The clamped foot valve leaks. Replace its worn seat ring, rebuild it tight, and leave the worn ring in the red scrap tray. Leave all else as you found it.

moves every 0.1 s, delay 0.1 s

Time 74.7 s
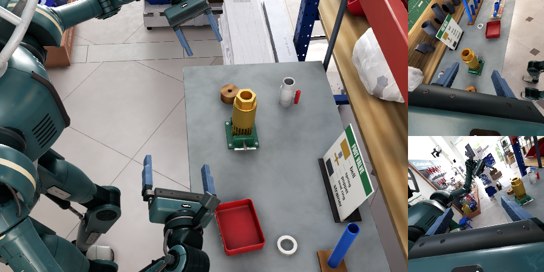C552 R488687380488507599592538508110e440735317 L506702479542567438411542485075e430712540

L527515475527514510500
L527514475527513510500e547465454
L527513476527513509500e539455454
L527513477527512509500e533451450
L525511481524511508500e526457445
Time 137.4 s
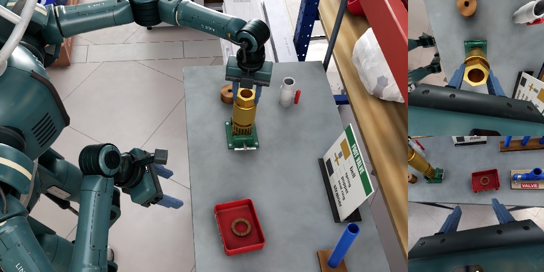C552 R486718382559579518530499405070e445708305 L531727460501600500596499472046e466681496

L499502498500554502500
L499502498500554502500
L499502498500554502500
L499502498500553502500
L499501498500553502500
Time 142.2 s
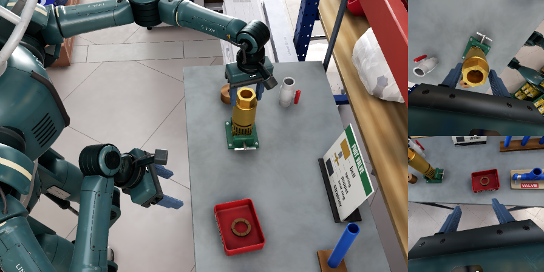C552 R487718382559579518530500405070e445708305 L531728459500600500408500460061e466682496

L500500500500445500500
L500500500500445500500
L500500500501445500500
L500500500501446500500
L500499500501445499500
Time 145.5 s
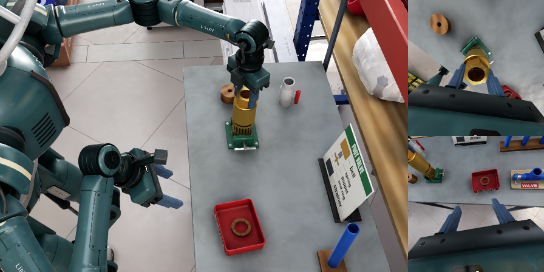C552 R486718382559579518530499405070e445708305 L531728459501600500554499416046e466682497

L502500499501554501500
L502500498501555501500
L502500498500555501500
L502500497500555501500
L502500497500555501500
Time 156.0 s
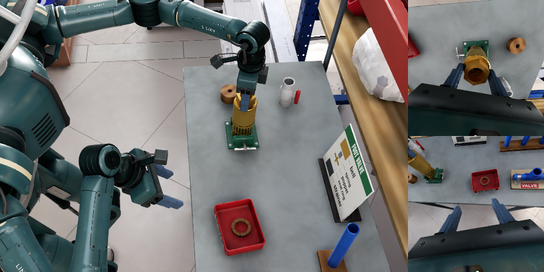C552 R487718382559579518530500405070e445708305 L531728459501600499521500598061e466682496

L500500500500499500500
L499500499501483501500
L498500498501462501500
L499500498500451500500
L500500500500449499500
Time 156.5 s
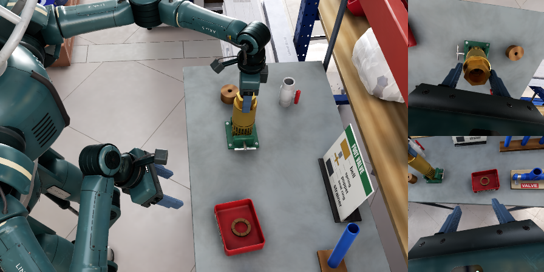C552 R487718382559579518530500405070e445708305 L531728459500600500495500600061e466682495

L500500501500448499500
L500500500500448500500
L500500500500448500500
L500500500500448500500
L500500500501448500500
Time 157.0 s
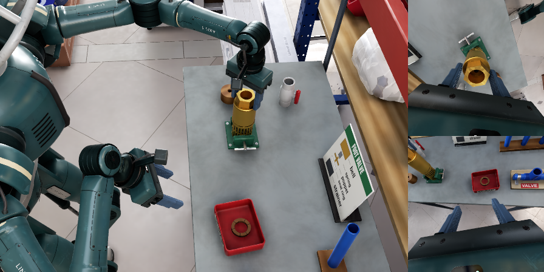C552 R487718382559579518530500405070e445708305 L531728459500600500416500554061e466682496

L500500500501448500500
L500500500501448499500
L500500500500448499500
L500500500500449499500
L500500500500449500500
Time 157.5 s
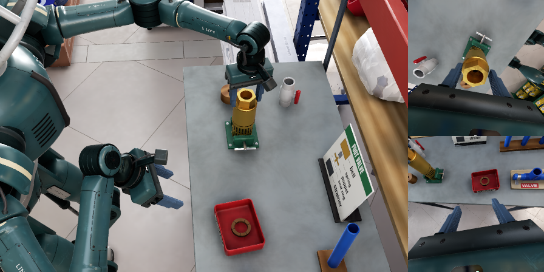C552 R487718382559579518530500405070e445708305 L531728459500600500407500462061e466682496

L500500500500448500500
L500500500500448500500
L500500500501449499500
L500500500501448499500
L500500500500448500500
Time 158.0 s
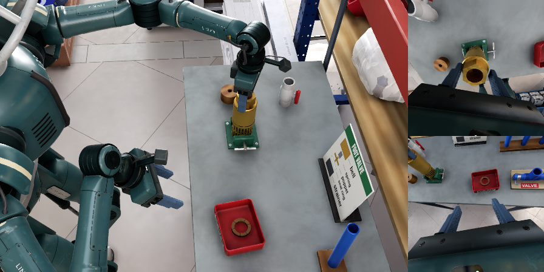C552 R487718382559579518530499405070e445708305 L531729459500600500476500403061e466682496

L500500500500448500500
L500500500500449500500
L500500500501450500500
L500500500501465500500
L500500500500485500500
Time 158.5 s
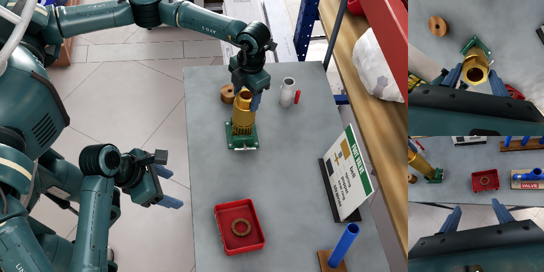C552 R487718382559579518530499405070e445708305 L531728459500600500565500424061e466682495

hold
L500500500500500500474
hold
hold
hold
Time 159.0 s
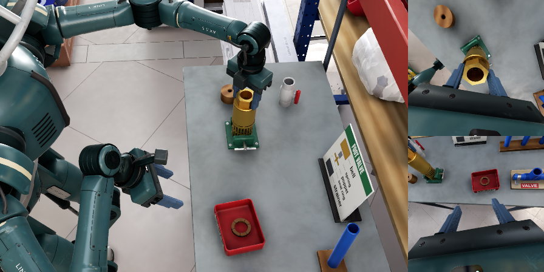C552 R487718382559579518530499405070e445708305 L531729459499600500575501433048e467682495

L501500499
hold
hold
L501500499500521500500
L501500499500542500500
L501500499499551500500
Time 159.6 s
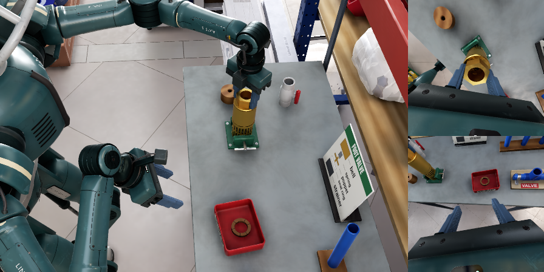C552 R486718382559579518530499405070e445708305 L531729459500600500567500426046e466682496

L501500499499552500500
L501500498500553500500
L502500498500553500500
L502500497500553501500
L502500497500552501500
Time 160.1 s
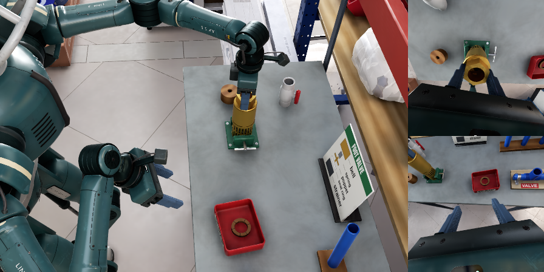C552 R486718382559579518530499405070e445708305 L531729460500600500480500402046e466682497

L501500497499552500500
L501500496499553500500
L501500496499553500500
L501500496499553501500
L500500495499553501500
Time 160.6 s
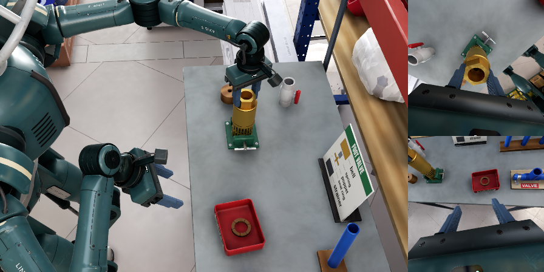C552 R486718382559579518530499405070e445708305 L531729460500600501409501458046e466682496

L500500495499552501500
L499500495499552501500
L499500495499551502500
L499500495499544502500
L498500496499535502500
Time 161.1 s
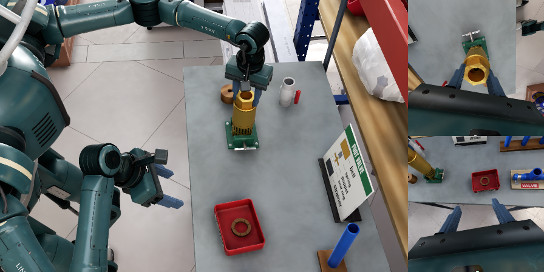C552 R487718382559579518530499405070e445708305 L531729460501600501412501548046e466682497

L498500496499525502500
L498500496500519502500
L498500496500514502500
L498500496500510502500
L498500496500507502500
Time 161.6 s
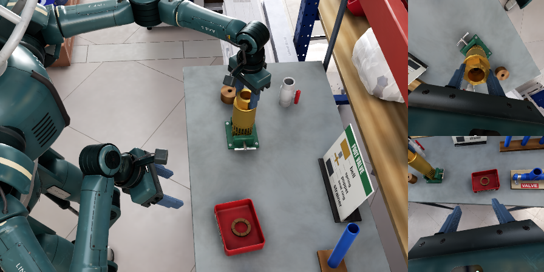C552 R487718382559579518530499405070e445708305 L531729460501600500439501579046e466682497

L498500496500506501500
hold
hold
L498500496500504501500
L498500496500505501500
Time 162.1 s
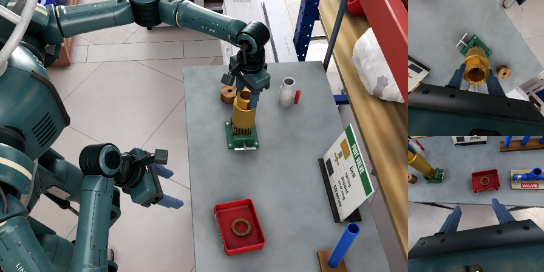C552 R487718382559579518530499405070e445708305 L532729460501600500444501583046e466682497

hold
hold
L500500500500500500500
hold
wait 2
L500500499500500500524
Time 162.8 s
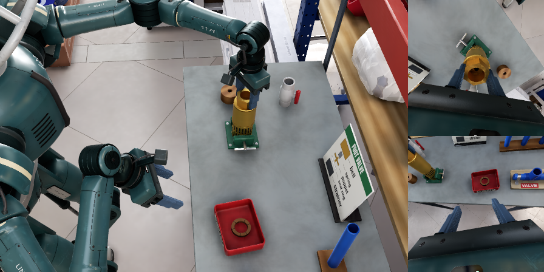C552 R487718382559579518530499405070e445708305 L531729460501600500444501583046e466682497

hold
hold
hold
hold
hold
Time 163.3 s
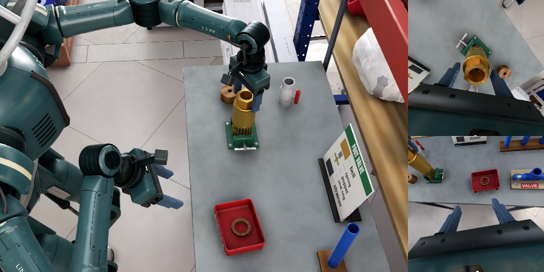C552 R487718382559579518530499405070e445708305 L531729460501600500444501583070e466682496

L500499500
L499490499500503501500
L498478498
L496473498499494501500
L494475501498481501500
L492480504497470501500
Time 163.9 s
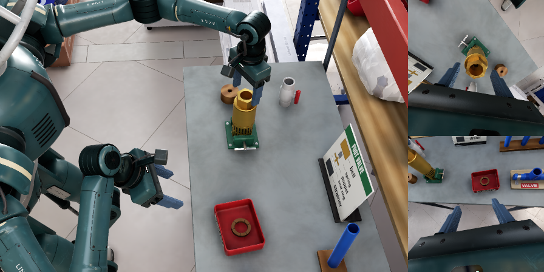C552 R487718382559579518530500405070e445708305 L530720459500600499440501580070e466679496

L490485505496463501500
L488488504495460502500
L488490504495459502500
L488490504495458501500
L487490505494459500500
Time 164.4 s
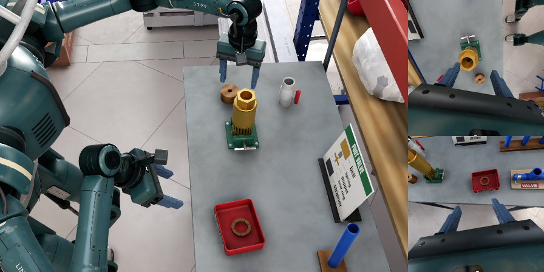C552 R487718382559579518530500405070e445708305 L525713461501600490403503523070e463676504

L486492506492460499500
L485494507491462497500
L483497508490464495500
L481498509488465492500
L480499510487466490500
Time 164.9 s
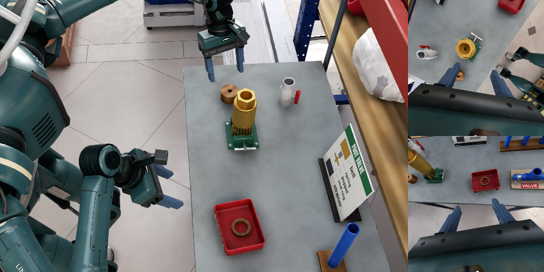C552 R487718382559579518530500405070e445708305 L516709465517596480411506454070e455678521

L479500511487467489500
L479500511487468488500
L478500512487468488500
L480500511488472490500
L484500509490477492500
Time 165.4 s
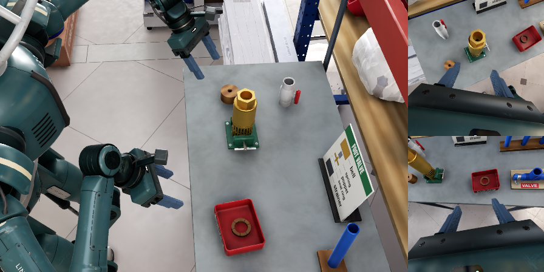C552 R487718382559579518530500405070e445708305 L505709471551584479455505411070e437683540

L491500505494485495500e487498508
L496500502e495498503
Le500500500
hold
hold
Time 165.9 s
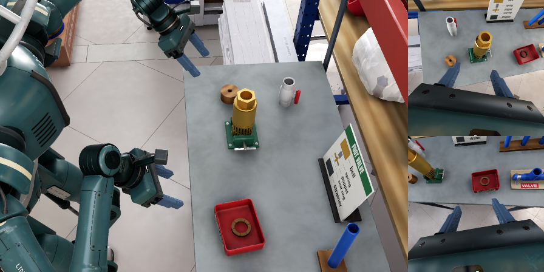C552 R487718382559579518530500405070e445708305 L502709473559579482471500404070e430684544

hold
hold
hold
hold
hold
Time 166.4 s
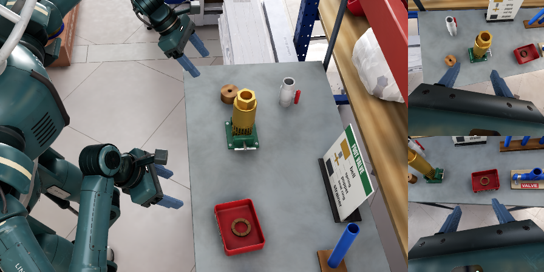C552 R487718382559579518530499405070e445707305 L502709473559579482471500404070e431684544

hold
hold
hold
hold
hold
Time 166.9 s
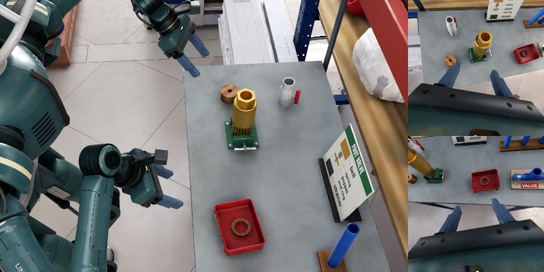C552 R487718382559579518530499405070e445707305 L502709473559579482471500404070e431684544

done
